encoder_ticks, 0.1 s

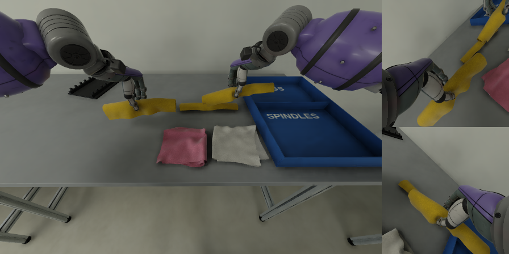R joints 121 45 -80 93 69 -69 36, 628 -158 977, 0 0 -100, 97 26 0, 23, tips 19 25 125, 20 65 126, 4 61 126, -13 57 121. L joints 133 56 -95 112 72 -65 46, 557 169 977, 0 0 -100, -96 26 0, 22, tips 20 -22 125, 22 -60 126, 3 -57 127, -13 -53 122. Torso joints 358. Base. Head 0 46. Camera 189 0 1239, 70 0 -72, 0 -100 0
3424,2558,1139,3110,2835,1263,2454,23,19,25,125,20,65,126,4,61,126,-13,57,121,3564,2681,966,3322,2868,1312,2576,22,20,-22,125,22,-60,126,3,-57,127,-13,-53,122,358,0,0,2048,2048,2570

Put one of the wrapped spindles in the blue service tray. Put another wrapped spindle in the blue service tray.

3425,2558,1140,3111,2837,1261,2455,8,20,67,107,20,40,117,5,48,121,-12,53,119,3567,2682,967,3322,2871,1309,2574,7,18,-59,112,20,-41,118,4,-45,121,-12,-49,120,359,-3,-34,2048,2048,2568
